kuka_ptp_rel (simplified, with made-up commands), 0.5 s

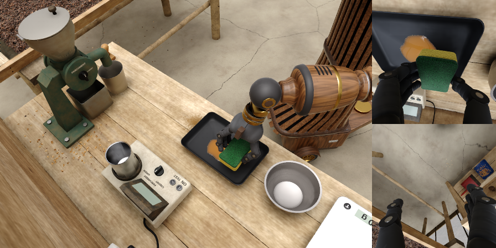R joints 53 0 61 0 -114 -90, 698 -237 175, 0 0 -100, 0 100 0, 126, tips 0 -75 145, 23 74 147, 0 74 147, -23 74 147. L joints 3 57 90 50 -75 -45, 524 599 76, 31 13 -94, -69 72 -12, 55, tips 0 38 145, 23 -35 147, 0 -35 147, -23 -34 147. Torso joints 855. Camera 602 1012 841, 7 -57 -82, -99 4 -12

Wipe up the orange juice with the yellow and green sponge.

R: PTP_REL {A1 -0.09, A2 -0.06, A3 0.24, A4 -0.04, A5 -0.12, A6 -0.01}
L: PTP_REL {A1 1.24, A2 -3.13, A3 -1.79, A4 -2.82, A5 -0.38, A6 -2.11}
L: GRIP(40.7)
